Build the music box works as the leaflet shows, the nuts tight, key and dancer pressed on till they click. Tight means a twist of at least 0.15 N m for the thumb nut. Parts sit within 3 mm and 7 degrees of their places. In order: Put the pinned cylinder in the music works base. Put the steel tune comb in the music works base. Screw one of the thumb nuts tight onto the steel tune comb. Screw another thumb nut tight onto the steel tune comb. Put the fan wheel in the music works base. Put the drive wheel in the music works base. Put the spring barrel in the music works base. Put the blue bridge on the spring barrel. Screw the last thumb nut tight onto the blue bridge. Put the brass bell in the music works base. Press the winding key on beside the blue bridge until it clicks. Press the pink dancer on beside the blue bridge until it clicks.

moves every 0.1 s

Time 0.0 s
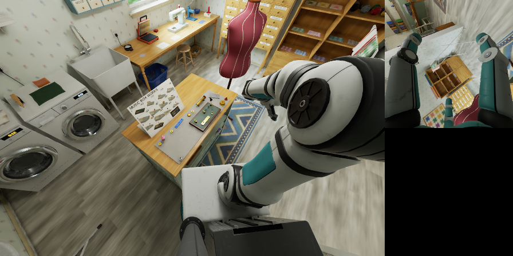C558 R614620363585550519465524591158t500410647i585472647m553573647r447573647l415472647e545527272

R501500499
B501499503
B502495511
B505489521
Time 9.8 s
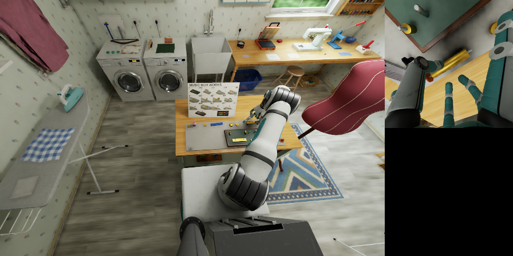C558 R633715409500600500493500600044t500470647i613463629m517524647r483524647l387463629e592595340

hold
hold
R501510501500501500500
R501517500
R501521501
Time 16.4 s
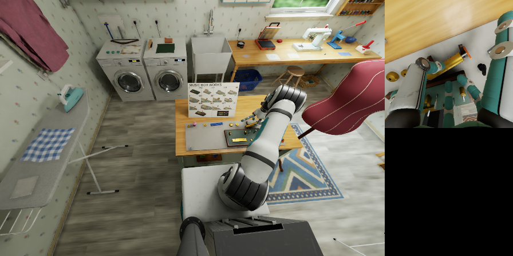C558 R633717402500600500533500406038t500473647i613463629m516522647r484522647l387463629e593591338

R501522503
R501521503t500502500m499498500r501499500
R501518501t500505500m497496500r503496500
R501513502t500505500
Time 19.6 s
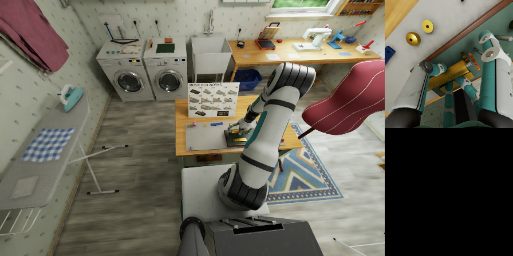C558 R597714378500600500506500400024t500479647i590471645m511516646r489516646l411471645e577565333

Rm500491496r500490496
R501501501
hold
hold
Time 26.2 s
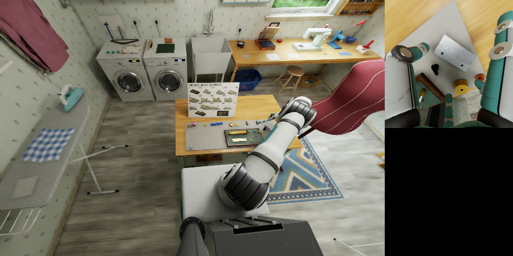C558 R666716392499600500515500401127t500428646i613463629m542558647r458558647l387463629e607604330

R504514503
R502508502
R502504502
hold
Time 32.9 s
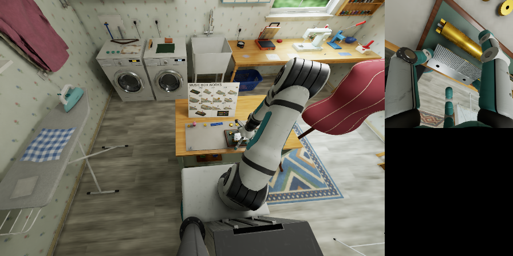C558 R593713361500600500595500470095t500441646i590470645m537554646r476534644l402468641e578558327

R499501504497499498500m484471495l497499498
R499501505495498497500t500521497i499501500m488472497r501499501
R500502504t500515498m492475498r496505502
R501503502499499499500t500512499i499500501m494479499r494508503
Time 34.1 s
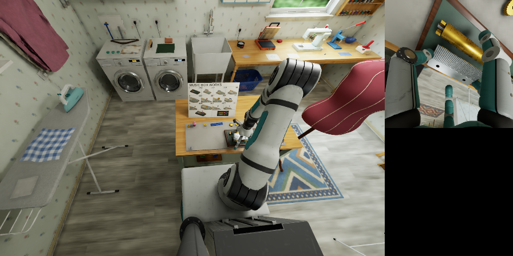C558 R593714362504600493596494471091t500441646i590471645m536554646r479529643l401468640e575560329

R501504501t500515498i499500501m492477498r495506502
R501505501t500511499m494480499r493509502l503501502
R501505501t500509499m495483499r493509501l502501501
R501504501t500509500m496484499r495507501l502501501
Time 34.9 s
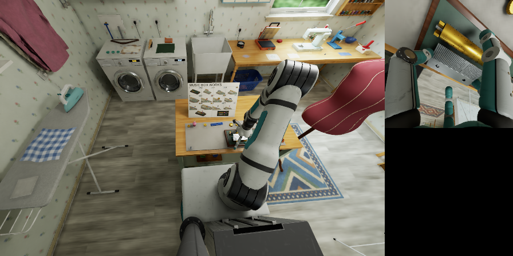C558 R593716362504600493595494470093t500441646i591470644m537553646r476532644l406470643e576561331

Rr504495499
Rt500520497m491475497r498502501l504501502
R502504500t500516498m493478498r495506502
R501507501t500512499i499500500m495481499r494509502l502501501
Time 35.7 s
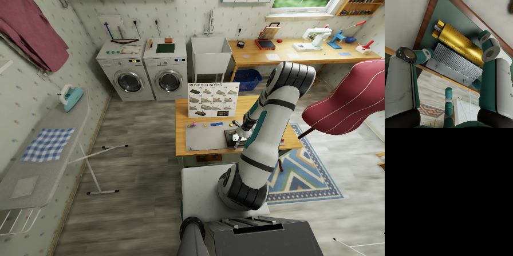C558 R593719362504600493595494470098t500440646i590471645m538553646r473537645l411471645e576564332

Rt500504500i500501500m498495500r501499500l499500500
Rt500499500i498500500m501500500r498503501l500500501
Rt500499500m501500500l501500501
Rt500499500m501500500r498503500
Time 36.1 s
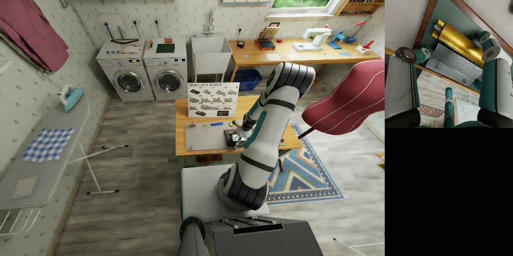C558 R593720362504600493595494470101t500438647i588471645m539555646r472538646l410471645e577564333

Rt500499500m501500500r498502500l501500500
Rt500497500i502500499m502502500r497504500l499500499
Rt500493499i509497495m504505500r494509500l490497494
Rt500490500i515495491m506508500r490514501l487496492
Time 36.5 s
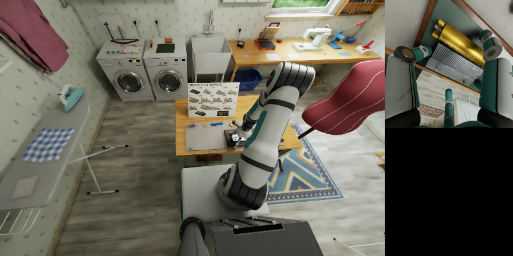C558 R593720362504600493595494471112t500434646i593470643m541558646r468544646l407470643e577564333

Rt500494500i519494489m504505500r490515501l487496492
Rt500498500i515496491m502502500l488496492
Rt500501500i508498494m500499500l491497493
Ri504499496m499498500l492497494
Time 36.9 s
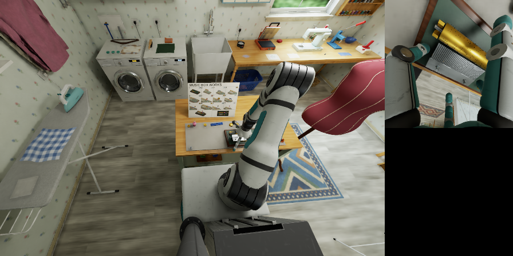C558 R593720362504600493595494471127t500430646i609465633m544561647r460556647l393465634e576564333

Ri503499497m498497500l494498495
Ri503499497m498497500
Rm498497500l497499498
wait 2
R501492501
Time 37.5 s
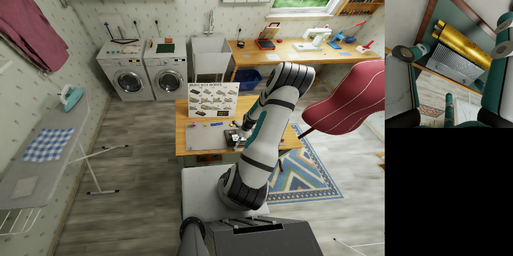C558 R593720362504600493595494471124t500430646i612464629m542557646r459556647l387463629e576564333

R501483501
R501481501
R501486501
R502493502
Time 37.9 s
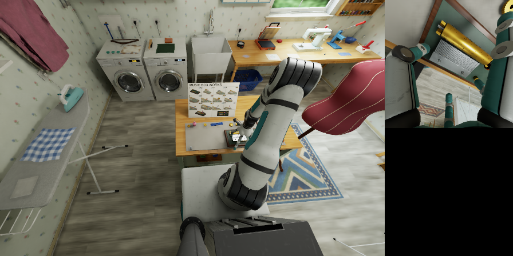C558 R593712362504600493595494471124t500430646i612464629m542557646r459557647l387463629e575558329

R501499501499500501500
R501501501
hold
Rr499500500
Rt500497501i497501503m501502501r498503500l504501504
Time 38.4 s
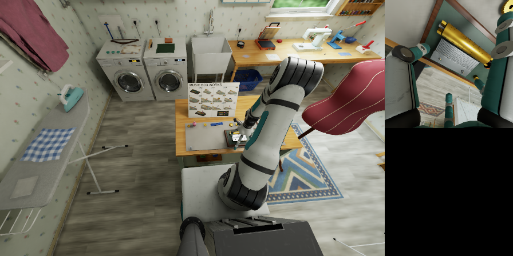C558 R593711362504600492595494471125t500430646i612464629m542557646r459556647l387463629e575558328

Rt500491502i488504510m505507502r494508501l512504510
Rt500484501i479507515m509512501r490513501l521507515
Rt500484499i477507514m509513499r490513499l524508514
Ri483506509
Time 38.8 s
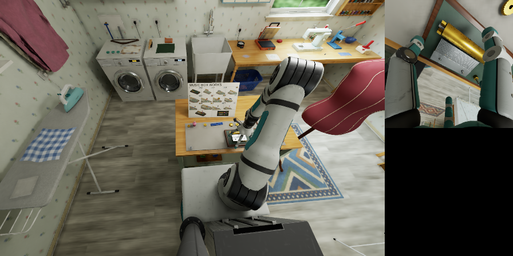C558 R593711362504600492595494471158t500413647i592470644m551570647r449570647l409470644e575558328

Rm503504499r497504499
Ri496501502
hold
R501501502500499500500t500504500i497501501m499498500r501498500l503501501
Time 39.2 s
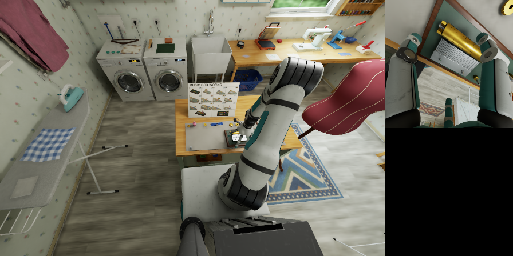C558 R593711362504600492595494471158t500410646i586472647m553573647r447573647l414472646e575558328

R497498504500495500500t500507500i494502500m497495500r504495500l506502501
R493496507500489500500t500510500i491503500m495493500r505493500l509503501
R487496510500482500500t500510500i490503500m494492500r506492500l511504500
R483498513501477501500t500509500i490503500m494492500r506492500l510503500
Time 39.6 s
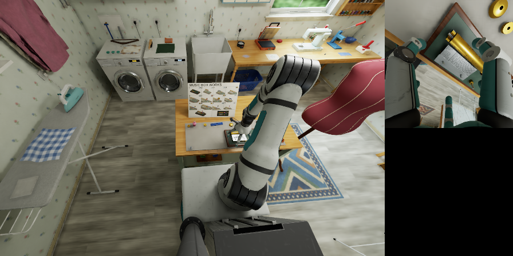C558 R588709365505600494599494491142t500422647i575476647m547564647r453564647l425476647e572557328

R481499514501475501500t500506500i490503500m494491500r506491500l510503500
R482499514500474501500t500505500i490503500m493491500r506491500l510503500
R482499514500474501500t500505500i490503500m493491500r507491500l510503500
R481500514500474501500t500506500i490503500m493491500r507491500l510503500
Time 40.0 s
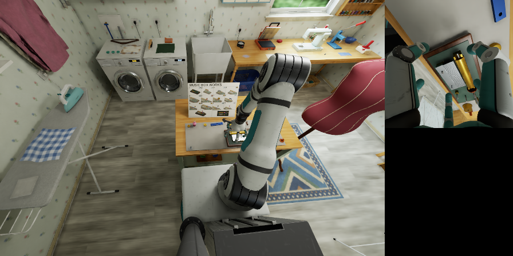C558 R580708370506600496595495530120t500429647i564479647m539554647r461554647l437479647e566556330

R481501514500475501500t500507500i490504500m493491500r507491500l510503500
R481501514501475501500t500508500i490504500m493491500r507491500l510504500
R481501514501474501500t500508500i489504500m493490500r507491500l511504500
R482501514500474501500t500508500i489503500m493490500r507491500l511504500
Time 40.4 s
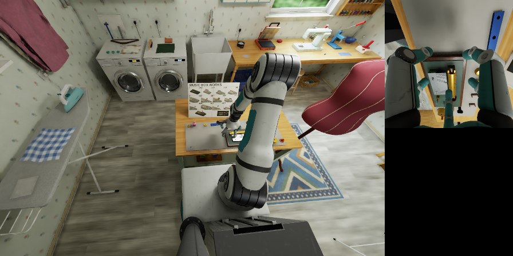C558 R571708376506600499577496564096t500439647i552484647m531543647r469544647l448483647e561556331

R482502515500474501500t500508500i489503500m493490500r507490500l511504500
R481502515500474501500t500509500i489503500m493490500r507490500l511504500
R481502514500475501500t500510500i488504500m493490500r507490500l512504500
R481503514499475501500t500510500i488504500m493490500r507490500l512503500
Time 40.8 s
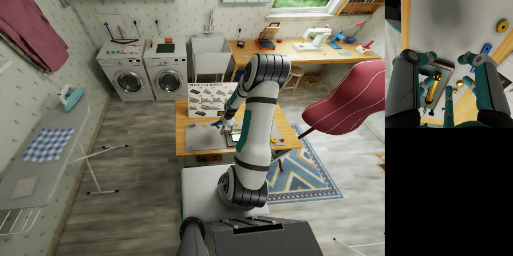C558 R562709382505600501547496588070t500450647i539487647m523532647r477532647l461488647e556557333

R481503514499474501500t500511500i488504500m493490500r507490500l512503500
R481503514500474501500t500511500i488504500m496494500r507490500l512503500
R480503515500474501500t500512499i494502499m496495499r504495499l506502499
R481504514499474501500t500511499i495502499m497496499r503496499l505502499
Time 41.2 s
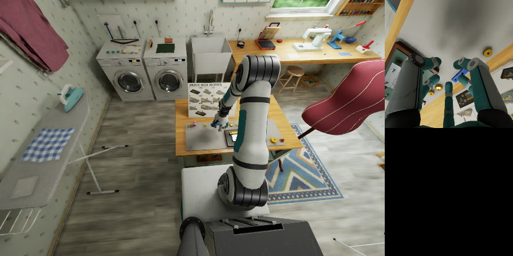C558 R553709388503600502509498600047t500463646i527491647m517524647r483523647l473491647e551560335

R481504515499475501500t500511500m498497500
R480505515499475501500t500501499i495502498m497496498r503496498l505502498
R480506515499474501500t500507497i486505494m492488494r508488494l514505494
R480506515499474501500t500501500i500500501m500500501r500500501l500500501
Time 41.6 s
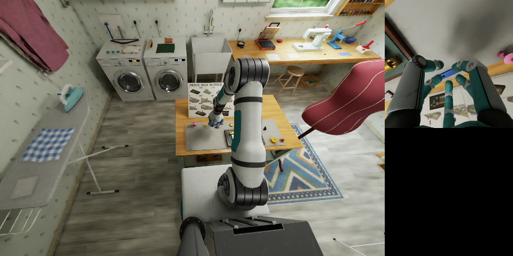C558 R544711394502600501470499595030t500471645i519494644m512516644r488516644l481494644e547563338

R480506515499474501500i503499502m502503502r498503502l497499502
R480508515499474501500t500500502m504506503
R480510515500474501500t500502500i498500499m499498499r501498499l502501499
R481512514500475500500t500510496i486504493m491488493r509488493l514505493
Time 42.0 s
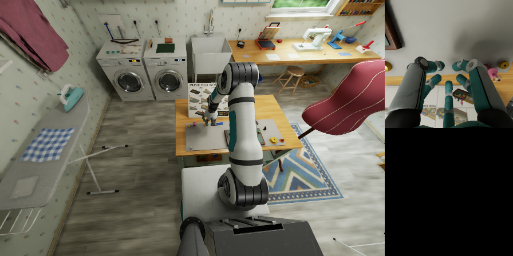C558 R535714399500600501436500577034t500473646i523493646m514519646r486519646l477493646e542568342

R484513513499480500500t500502500i501499500m501501500r499501500l499499500
R488513510499485500500l495498502
R494512506500491501500
R498509503500496501500t500498501r497504502
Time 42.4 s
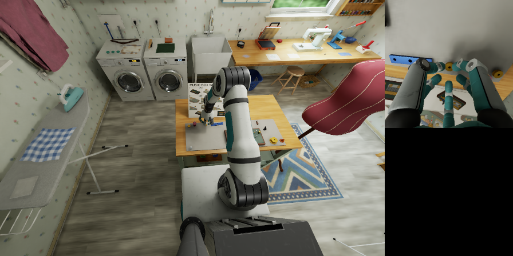C558 R530719403500600500422500563035t500474646i524492646m515520646r485520646l476492646e539574345

hold
R501503501
hold
R501502501500500500500
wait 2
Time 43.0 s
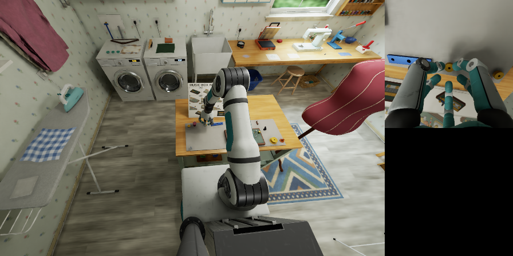C558 R530720403500600500422500562037t500474646i525492646m516521646r484521647l475492647e539575345

R501507502
R500514502
R500517502
R500516502t500501500i499501500m500500501r501499500l501501500
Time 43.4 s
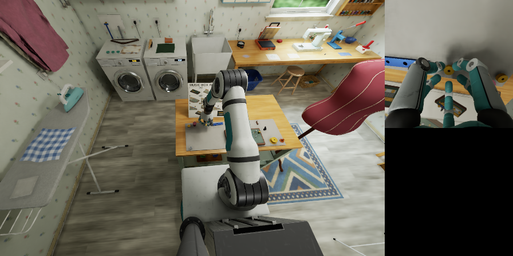C558 R530724403500600500422500562037t500474646i525492646m516521646r484521647l475492647e539578347

R501514501t500505500i496502500m498497500r503496500l505502500
R501511501
R501507501t500505500i496501500m497496500r503496500l505501500
Rt500505500i496501500m497496500r503496500l505501500
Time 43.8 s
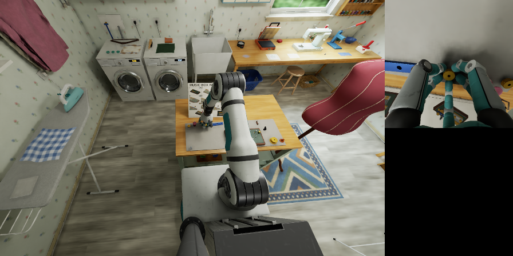C558 R530729403500600500422500562029t500478646i521493646m514519646r487518647l479493647e538582348

R501502502t500505500i496501500r503496500l505501500
Rt500505500i496501500m497496500r503496500l505502500
Rt500499500i496501500m497496500r500499500l505502500
Rt500502499i497501499m498497499r503496498l504501498
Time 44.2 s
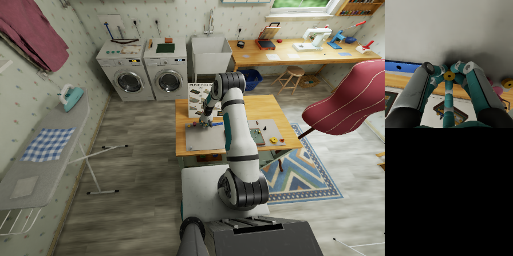C558 R530729403500600500422500562022t500482647i519494647m512516647r489516648l483494648e538582348

Rt500507496i491503495m495493495r506491494l509503494
R501501501t500512494i486505491m492489491r509487491l514505490
R501499501i485505491m491488491r510487491l515505491
R501495501r509488492
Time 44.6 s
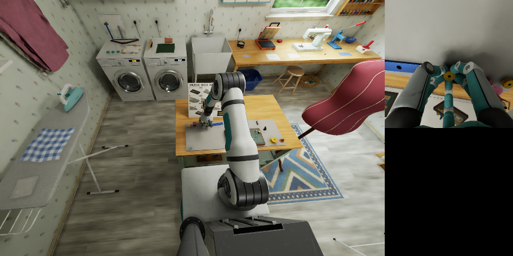C558 R530728403500600500422500562020t500483646i518495646m511515646r489514646l484495646e538581348

R503489500500498500500i486504492
R510478494500491500500
R521470487500483500500
R534471478500472500500
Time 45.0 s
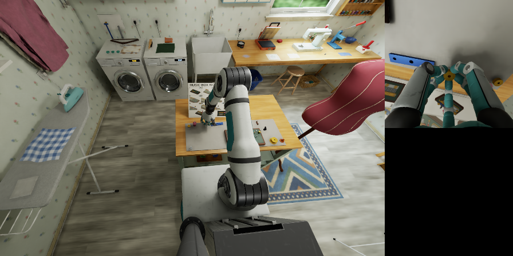C558 R534719400500600500414500551020t500483646i518495646m511515646r489514646l484495646e541573344

R543478471499464500500
R547485468499461500500
R547490468499460500500
R547494468500460500500
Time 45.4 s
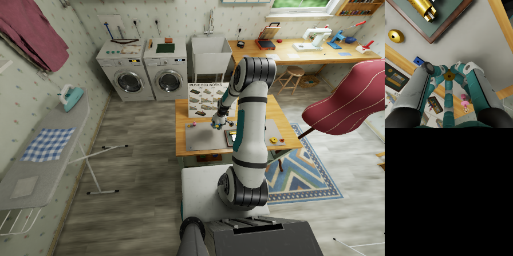C558 R553711386500600500400500497020t500483646i518495646m511515646r489514646l484495646e552561337

R548496468500461499500
R548499467499461499500
R548501468499462499500
R543503471500466500500i485503491m490489492r510489492l514504492
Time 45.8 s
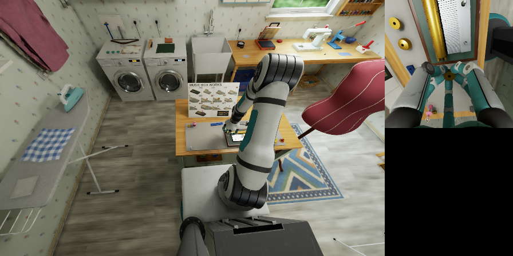C558 R574710371500600500418500443020t500483646i518495646m511515646r489514646l484495646e564556330

R535505477500472500500
R525506484499481499500
R516507491499488499500
R508506496500494500500
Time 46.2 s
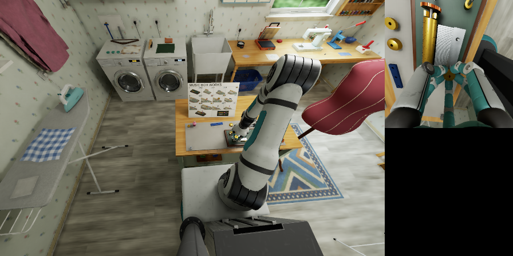C558 R585712364500600500439500421020t500483646i517494646m511515646r490514646l484495646e572556328

R504504499500498500500
hold
hold
R501505501
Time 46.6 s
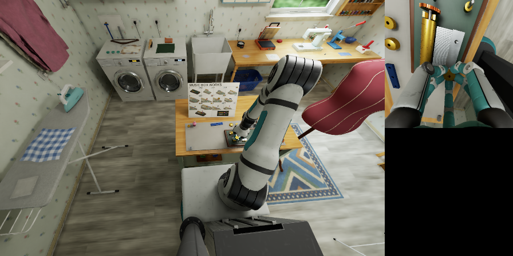C558 R585712363500600500441500420020t500483646i517494646m511515646r490514646l484495646e572557328

R501507502
R501506502
hold
hold
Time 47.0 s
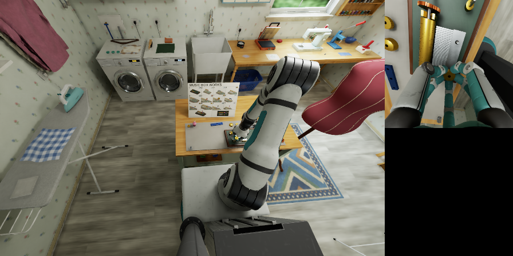C558 R585714363500600500441500420020t500483646i517494646m511515646r490514646l484495646e573558329

hold
R501502502
R501503502
R501504502
R501505502
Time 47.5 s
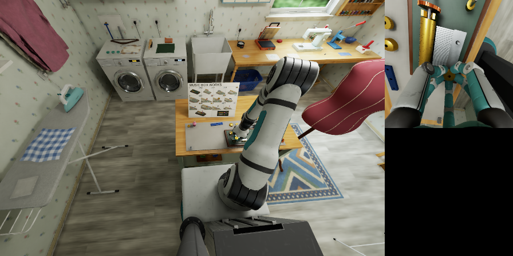C558 R585715363500600500440500420020t500483646i517494646m511515646r490514646l484495646e573559329

R501506501
R501505501
R501504501
hold
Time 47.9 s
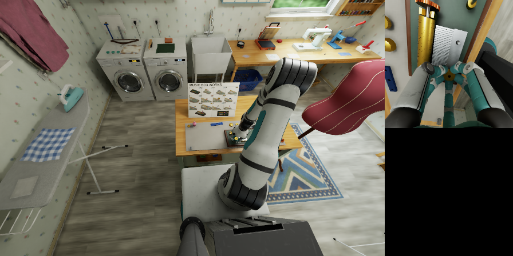C558 R585716363500600500440500420019t500483646i517494646m511515646r490514646l484495646e573560330

Ri486503492l514503492
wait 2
R502502502500521500500t500509495i488502494m492491494r509491494l511503494
R502502502500543500500t500507496i490501495m493493495r508493495l509502495
R501503502500552500500i491501496r507493496l508501496
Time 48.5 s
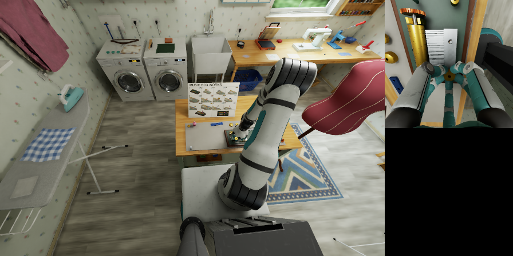C558 R585716363500600500419500442020t500483646i518494646m512515646r490515646l484495646e573560331

R501503501500553500500t500506497m493494496r506493496
R501503501500553500500i492502496r505494496l507500497
R501503501500552501500t500506497m493495496l506500497
R501503501500552501500
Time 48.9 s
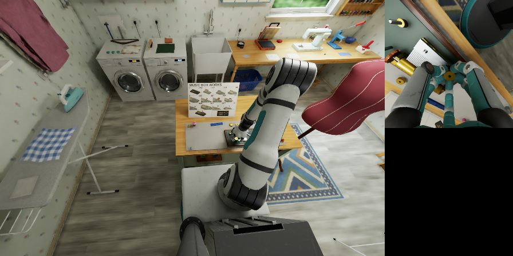C558 R585716363500600501401500517020t500483646i518494646m512515646r490515646l484494646e573560331

R501503501500553500500t500506497r504495497
R501503502499553500500
R500503502500553500500m494495497
R501503502500553500500m494496497
